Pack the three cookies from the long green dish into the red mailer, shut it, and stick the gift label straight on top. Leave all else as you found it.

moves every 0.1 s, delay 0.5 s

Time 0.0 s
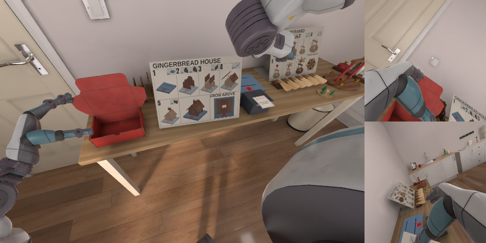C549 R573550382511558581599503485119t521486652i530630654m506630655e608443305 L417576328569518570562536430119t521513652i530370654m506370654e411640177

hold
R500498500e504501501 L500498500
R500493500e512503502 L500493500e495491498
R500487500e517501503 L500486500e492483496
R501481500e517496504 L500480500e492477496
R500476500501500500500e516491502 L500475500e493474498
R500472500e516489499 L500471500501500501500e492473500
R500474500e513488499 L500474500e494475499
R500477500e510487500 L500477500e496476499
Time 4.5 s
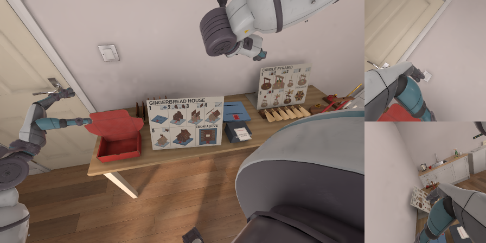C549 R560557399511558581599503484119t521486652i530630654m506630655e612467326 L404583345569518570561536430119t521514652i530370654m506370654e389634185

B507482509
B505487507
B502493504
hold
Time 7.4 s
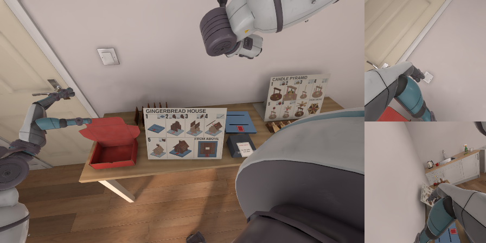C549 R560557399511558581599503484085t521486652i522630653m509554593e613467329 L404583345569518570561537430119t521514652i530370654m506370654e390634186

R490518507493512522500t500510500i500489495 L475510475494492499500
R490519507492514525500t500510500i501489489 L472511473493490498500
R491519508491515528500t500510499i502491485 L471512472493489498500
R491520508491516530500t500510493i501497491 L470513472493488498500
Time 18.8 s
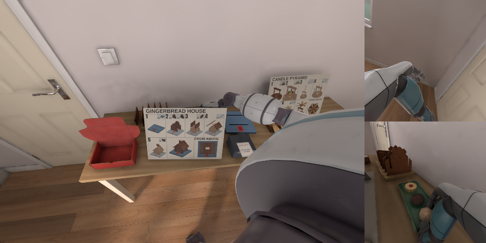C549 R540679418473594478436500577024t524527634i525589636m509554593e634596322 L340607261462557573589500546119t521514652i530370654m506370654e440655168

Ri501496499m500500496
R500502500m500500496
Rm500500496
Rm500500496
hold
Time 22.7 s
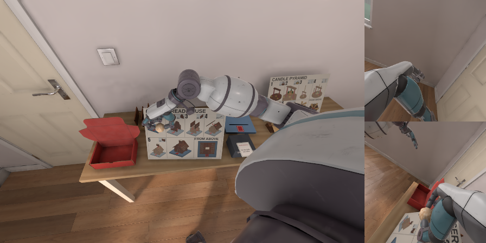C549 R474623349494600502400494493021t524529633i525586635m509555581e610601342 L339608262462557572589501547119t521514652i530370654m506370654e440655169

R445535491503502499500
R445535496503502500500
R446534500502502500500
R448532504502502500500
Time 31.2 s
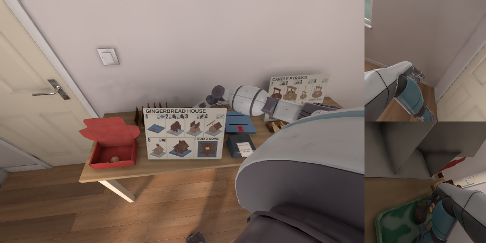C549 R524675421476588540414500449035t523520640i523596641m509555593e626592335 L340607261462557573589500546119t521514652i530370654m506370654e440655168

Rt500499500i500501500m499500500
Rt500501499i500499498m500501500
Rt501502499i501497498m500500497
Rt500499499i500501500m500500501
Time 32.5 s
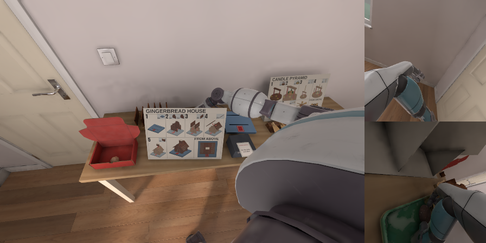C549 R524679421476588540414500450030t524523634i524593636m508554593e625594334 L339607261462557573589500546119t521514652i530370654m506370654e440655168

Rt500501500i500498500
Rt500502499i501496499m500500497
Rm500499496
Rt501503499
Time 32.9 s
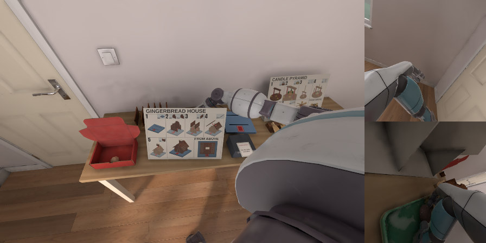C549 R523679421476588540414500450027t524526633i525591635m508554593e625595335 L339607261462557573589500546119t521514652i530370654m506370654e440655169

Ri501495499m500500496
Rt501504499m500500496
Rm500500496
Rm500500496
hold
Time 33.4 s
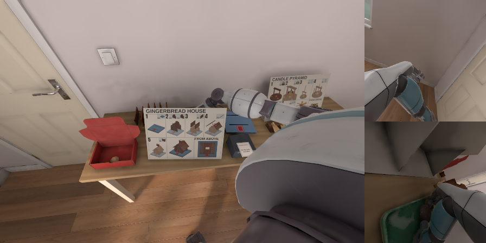C549 R524679421476588540414499450026t524526633i525591634m508554590e625595334 L340608261462557573589500546119t521514652i530370654m506370654e440655169

R500499500t500504499m501500496
R500492500
R499482500m500501497
R496472500
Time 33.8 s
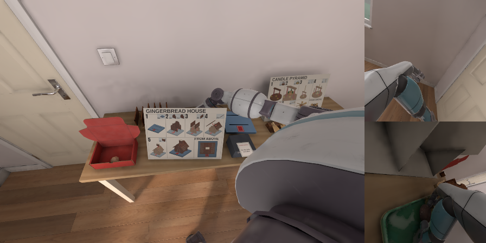C549 R524679421476588540414500450026t524526633i525591634m508554586e625595334 L340607261462557573589500546119t521514652i530370654m506370654e440655169

R491465498500500501500
R485455497
R481447495501499502500e507476507
R478444492501499502500e507475507
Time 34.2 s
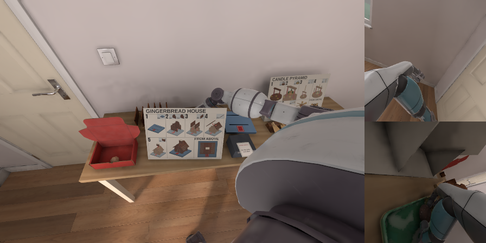C549 R524678421476588540414500450026t524526633i525591635m509554581e625594334 L340607261462557573589500546119t521514652i530370654m506370654e440655168

R477444488501499503500e506477506
R476445483501499503500
R475446479501500504500
R473450474501500504500
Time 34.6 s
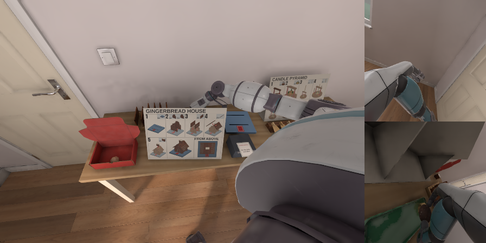C549 R520663420476588541413499450026t524526633i525591635m509555579e628587336 L339607261462557573589500546119t521514652i530370654m506370654e440655168

R472453470501500504500
R470458465501500505500
R469464461501500505500
R467471456501501505500
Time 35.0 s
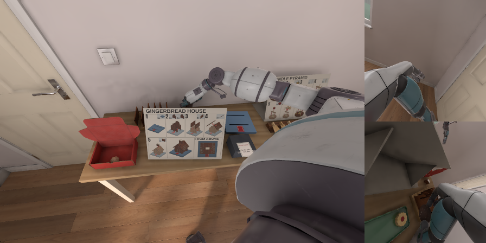C549 R510639415473586543414498449026t524526633i525591635m509555579e631577338 L340607261462557573589500546119t521514652i530370654m506370654e440655168

R465478453502502505500
R462488451501504505500
R460495451500505504500
R459503453500506502500
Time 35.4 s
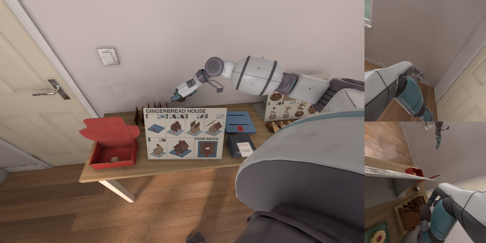C549 R498619403468584545414494450026t524526633i525591635m509555579e633570339 L340607261462557573589500546119t521514652i530370654m506370654e440655168

R457511455499508501500t500504499i500495499m500501499
R454518459498510500500t500503500i500497500
R455522463497510499500t500498501i500501502m500499514
R471516478498507499500t500501501i500498502
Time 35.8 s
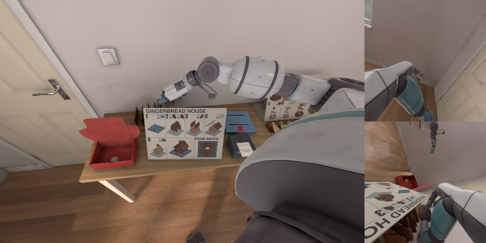C549 R483609383465581548412490453026t524526633i525590635m509555579e631572341 L339607261462557573589500546119t521514652i530370654m506370654e440655169

R489506492t500503501i500496501
R501500500
Rt500504500i501495500
Rt500503500i501495500
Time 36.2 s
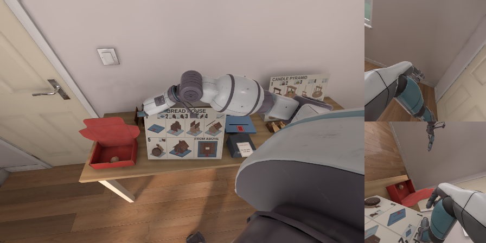C549 R465613365470581550408488464019t524531632i526585633m509556579e614595343 L340607261462557573589501546119t521514652i530370654m506370654e440655169

Rt500503500i501495500
Rt500503500i500495500
Rt500503500i500495500
Rt500503500i501495500
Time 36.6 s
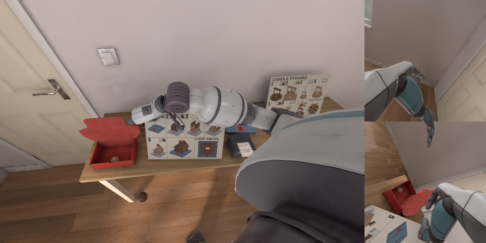C549 R458617359474582551405488470014t524533633i526582635m509554593e604605343 L340607261462557573589500546119t521514652i530370654m506370654e440655168

Rt500503500i501495500
Rt500504500i501495500
Rt500505499i500495500
Rt500505500i500495500
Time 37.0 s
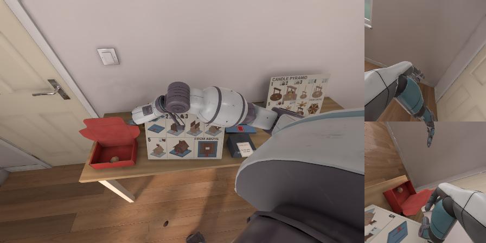C549 R458617359474582551405488470008t524537634i527576635m509554593e605605343 L340607261462557573589500546119t521514652i530370654m506370654e440655168

Rt500505500i500497500
R500499500t500504500
R500493500t500505500
R500484500t500505500
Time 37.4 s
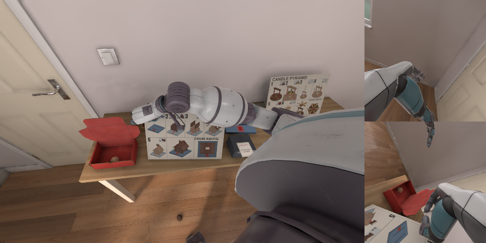C549 R458617359474582551405488470001t524540634i528570635m509554593e604605343 L340607261462557573589500546119t521514652i530370654m506370654e440655168

R500476500t500505500
R500471500t500501499i500497499m500500499
R500473500t500501498m500500496
R500479500t500501498
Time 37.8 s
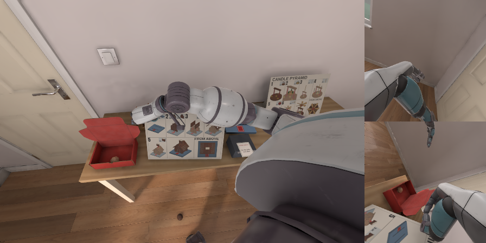C549 R458617359474582551405488470000t524546634i528565636m509554593e604605343 L340607261462557573589500546119t521514652i530370654m506370654e440655168

R500489500m500500496
Rm500500496
hold
R500500500
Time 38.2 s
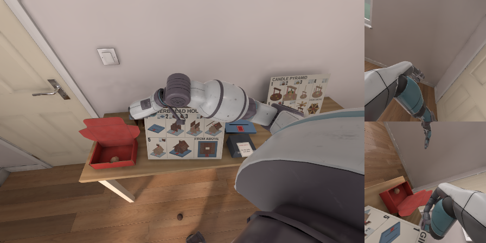C549 R458610359473582551405488470000t524549634i528566636m509554593e602602346 L340607261462557573589500546119t521514652i530370654m506370654e440655168

hold
Rt500500502i499503504
Rt500489512i496521516m500500501
Rt498463521i494545520m500500503
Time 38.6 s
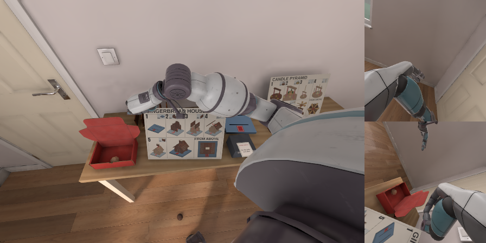C549 R458602359474582551405488470000t524548633i528565636m509554588e601600348 L340607261462557573589500546119t521514652i530370654m506370654e440655168

Rt495450517i495554512m500499505
Rt498452506i498540501m500500506
Rt500473498
Rt501487497i500508497
Rt500495499i500504499
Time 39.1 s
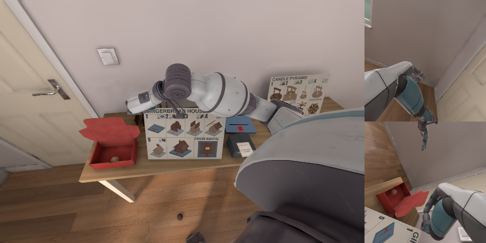C549 R458602359474582551405488470000t524546637i526570642m509554586e601600348 L340607261462557573589500546119t521514652i530370654m506370654e440655168

hold
Rt500499500
R500499502t500506501i500492502
R504494511498501499500t500509501i500489502
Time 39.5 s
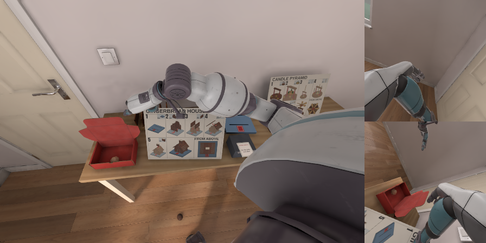C549 R458602359474582551405488470078t521491653i521625654m509554592e601600348 L340607261462557573589500546119t521514652i530370654m506370654e440655168

R509490522496503499500t500510501i500490501
R518488537492506499500t500510500i500492500
R527492547487509498500t500510500i500492500
R535501550483511498500t500511500i500491500
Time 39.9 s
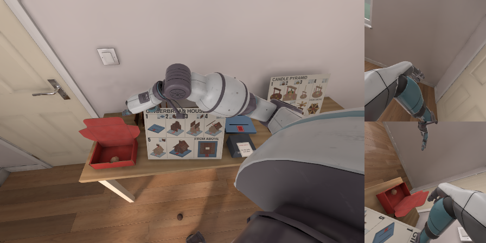C549 R458602359474582551405488470085t521486652i521630653m509554593e601600348 L340607261462557573589500546119t521514652i530370654m506370654e440655168

R540512549479513498500t500511500i500490500
R543522545477514499500t500511500i500489500
R544529542476515501500t500501500i500499500
R543536538475516503500t500503500i500496500m500500498
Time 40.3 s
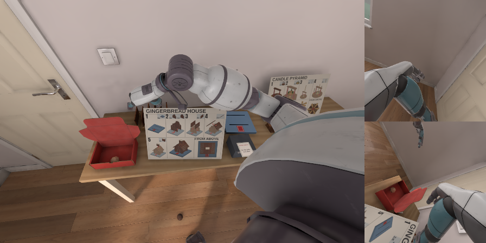C549 R462599368477585547404488475067t521498653i521617655m509554593e604595350 L340607261462557573589500546119t521514652i530370654m506370654e440655168

R541540535474517504500t500499500i500499500m499500500e520502483
R538545532474518505500t500504500i500495500m500500501e514508483
R535548531474518506500t500504500i500496500m500500501e510512484
R533550529476519506500t500505500
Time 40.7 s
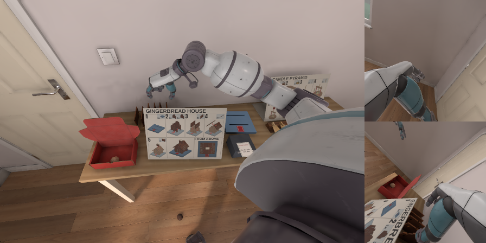C549 R479603387485596523401486496047t521511653i521604655m509554593e616586347 L340607261462557573589500546119t521514652i530370654m506370654e440655168

R531554527476520506500i500497500m500500499
R528555526478520507500t500501500i500499500m500500499
R524557525480519506500t500501500i500498500m500499500
R519555522483518505500i500501500m500500501
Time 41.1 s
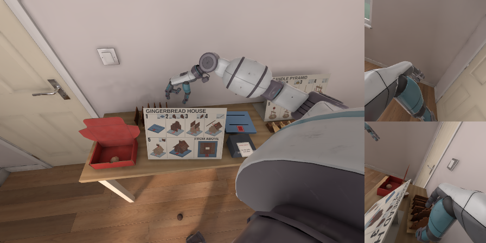C549 R496620400480597489405484526044t521513653i521601655m508554593e624586340 L340607261462557573589500546119t521514652i530370654m506370654e440655168

R513549519486515504500
R508538514490511502500i500501500
R504526510494507501500
R501514505
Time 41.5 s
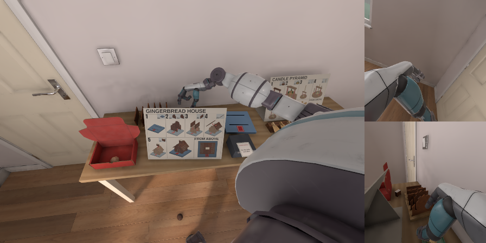C549 R508641411463585463418489556038t521517653i521598655m509554592e625595334 L339607261462557573589500546119t521514652i530370654m506370654e440655168

hold
hold
hold
R491505501
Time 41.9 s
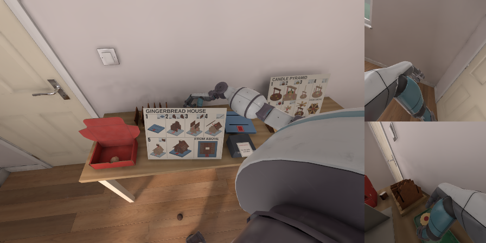C549 R515661419448573455433499574038t521518653i521598655m508554593e619607330 L339607261462557573589500546119t521514652i530370654m506370654e440655168

R483511503e487506506
R482516503
R487517502
R493516500
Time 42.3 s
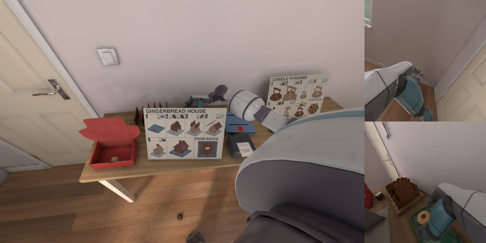C549 R515665421447572455435500576038t521518653i521598655m508554593e617609330 L339607261462557573589500546119t521514652i530370654m506370654e440655169

R498512499
R501507500
hold
hold
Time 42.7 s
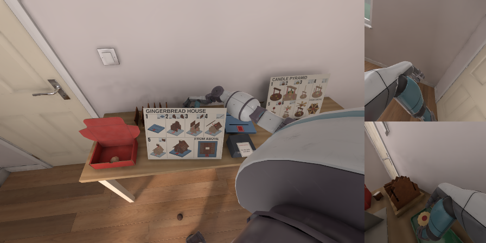C549 R510669422447572455435500576038t521518653i521598655m508554593e613611332 L340607261462557573589500546119t521514652i530370654m506370654e440655168

hold
hold
R500501500
R500502500
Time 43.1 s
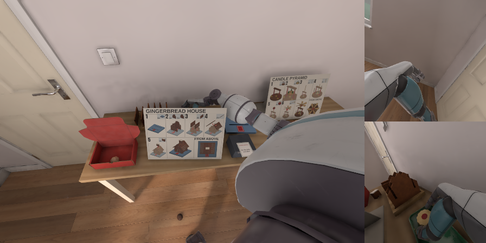C549 R508674422447572455435500576038t521518653i521598655m508554593e610614332 L339607261462557573589500546119t521514652i530370654m506370654e440655168

R500503500
hold
R499502500
Rt500503500i500496500
R500502499t500505500i500495500
Ri500495500
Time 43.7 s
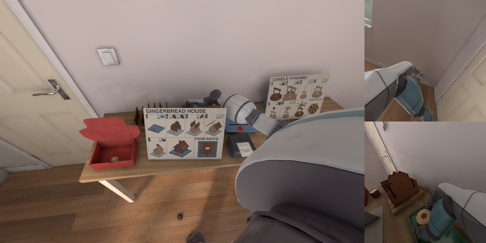C549 R508675422447572455435500576038t521518653i521598655m508554593e610614332 L339607261462557573589500546119t521514652i530370654m506370654e440655168

Rt499504500i500495500
Rt499504500i500495500
Rt499504500i500494500
R500502500t499504500i500494500
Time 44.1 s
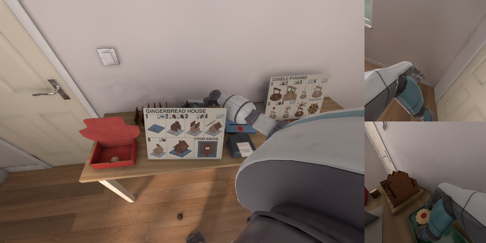C549 R508675422447572455435500576038t522518653i521598655m508554593e609614332 L339607261462557573589500546119t521514652i530370654m506370654e440655169

Rt499501499i500497499m500500499
Rt499503499i500496499m500500497
Ri500497499m500499496
Rt499505500i500496500m500500496
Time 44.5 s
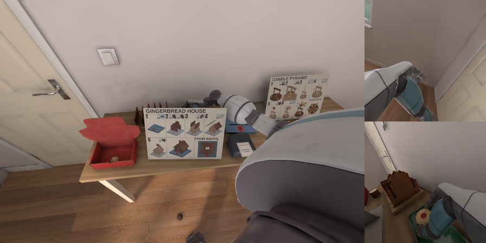C549 R508675422447572455435500576031t522522653i522592655m509554593e609614332 L339607261462557573589500546119t521514652i530370654m506370654e440655169

Rm500500496
hold
R500503500
hold
hold
